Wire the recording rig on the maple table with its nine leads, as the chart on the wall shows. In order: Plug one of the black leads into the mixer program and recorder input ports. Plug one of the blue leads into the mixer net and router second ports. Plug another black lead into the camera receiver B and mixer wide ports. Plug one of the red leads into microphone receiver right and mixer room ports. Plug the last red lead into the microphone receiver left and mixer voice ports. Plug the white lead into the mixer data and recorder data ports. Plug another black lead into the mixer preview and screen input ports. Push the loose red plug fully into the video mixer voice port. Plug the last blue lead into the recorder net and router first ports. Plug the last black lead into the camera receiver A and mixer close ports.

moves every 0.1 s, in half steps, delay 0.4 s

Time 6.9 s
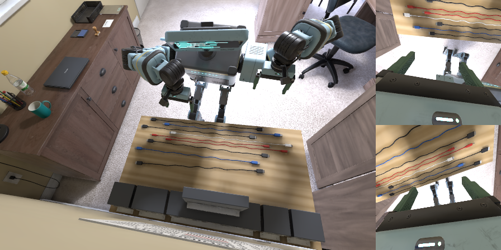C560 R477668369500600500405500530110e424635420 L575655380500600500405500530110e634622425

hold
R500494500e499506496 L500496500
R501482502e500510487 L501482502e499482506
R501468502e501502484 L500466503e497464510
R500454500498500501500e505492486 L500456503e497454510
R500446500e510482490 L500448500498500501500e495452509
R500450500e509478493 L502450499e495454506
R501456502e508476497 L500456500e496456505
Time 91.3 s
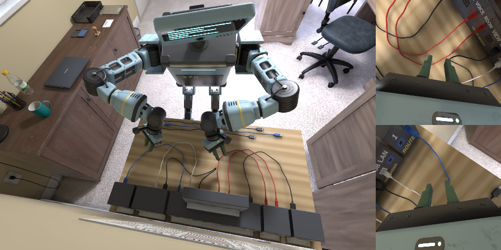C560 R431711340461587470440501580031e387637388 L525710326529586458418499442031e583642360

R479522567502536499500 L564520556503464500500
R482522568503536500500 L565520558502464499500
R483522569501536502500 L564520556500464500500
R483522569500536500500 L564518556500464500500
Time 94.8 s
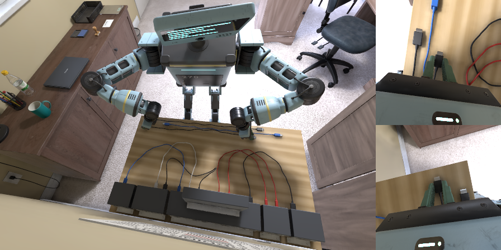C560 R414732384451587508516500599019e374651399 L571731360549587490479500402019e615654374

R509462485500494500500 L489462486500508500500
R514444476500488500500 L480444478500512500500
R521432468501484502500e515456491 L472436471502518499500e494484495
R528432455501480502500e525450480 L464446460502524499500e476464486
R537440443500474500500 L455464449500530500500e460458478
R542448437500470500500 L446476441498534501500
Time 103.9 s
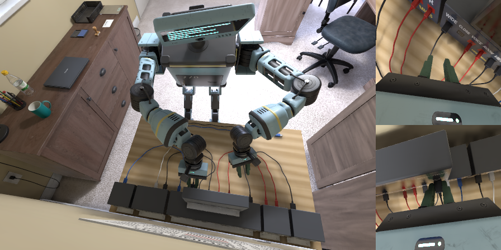C560 R490696285493586450401500515019e440643368 L547709302513587452404500473028e604643367

R500500500
R501490504 L496500495500502500496
R502472516 L490500490500508500500
R497466538500506500500 L483500485500512500500
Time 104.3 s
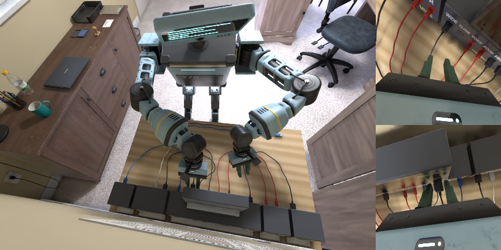C560 R490696285493586450401501515029e440643368 L547709302513587452404500473028e604643367

R486476564500518500500 L481500482500514500500
R475494575501528502497 L481500482500514500500
R471512576503534500500 L483500485500512500500
R468524576502536499500 L487500487500510500500
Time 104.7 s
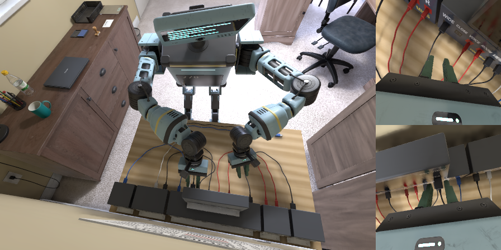C560 R490692288493586450401501516029e439641368 L545709301511587451403500477024e603643367

R466528574500536500500 L490500487500508500500
R466530574501538502500e484490505 L490500490500508500500e492496496
R466530574501538502500 L490500490500508500500e493494498
R469530575501536502500 L490500490500508500500
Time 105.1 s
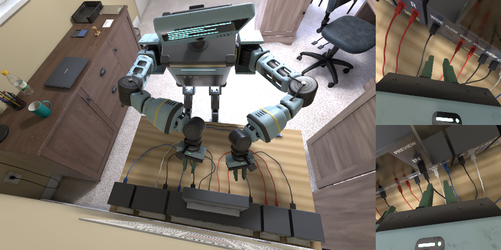C560 R484692306481586453408501539026e428634370 L541709297506587451401500488024e600644365

R469530575502536499500 L490500490500508500500
R468530576502538499500 L490500490500508500500
R468532576501538502500 L489500489500508500500
R469530575501536502500 L489500489500508500500
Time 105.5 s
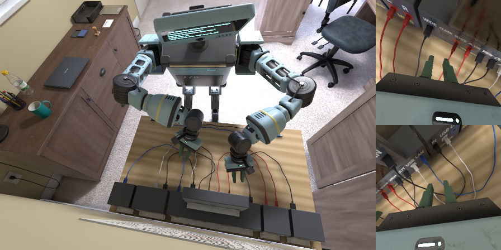C560 R477699323469586460422501563026e424633371 L539709295503587450400500494024e599644365

R471530576501536502500 L490502490500508500500
R471530576500536500500 L490502490500508500500
R471530576502536499500 L490500490500508500500
R469530575502536499500 L490500490500508500500
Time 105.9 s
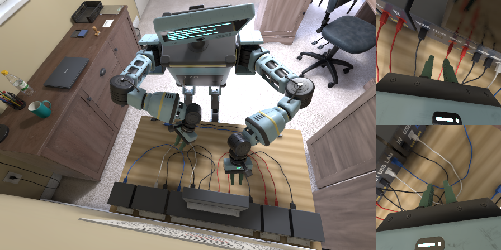C560 R471705340459586471443501582026e421635372 L536709292500587450400500500024e597644364

R472530575501536502500e487514500 L490500490500508500500
R472528575501536502500e487514500 L490502490500508500500
R472528575500536500500e481518502 L489502489498508501500
R472530575500536500500e481524502 L490502490500508500500
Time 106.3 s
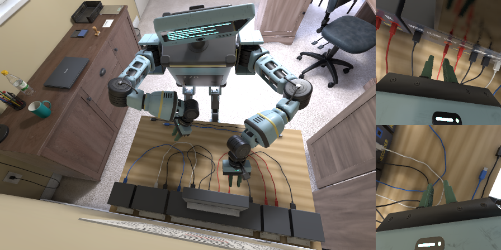C560 R465711354454587481464501593026e418638372 L534709290497587450400500505024e596645363

R472528575500536500500e480524503 L490498490500508500500
R476526567502532499500e478522504 L491500492500506500500
R482520552502524499500 L492502493500504500500
R489512531500516500500 L494500495500504500500
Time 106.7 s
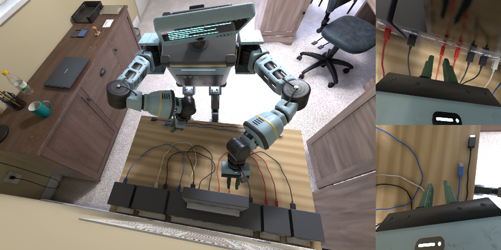C560 R459717371450587495491501600026e414641372 L532710288494587450401500512024e594646362

R495506514
hold
hold
L501510494497500500500
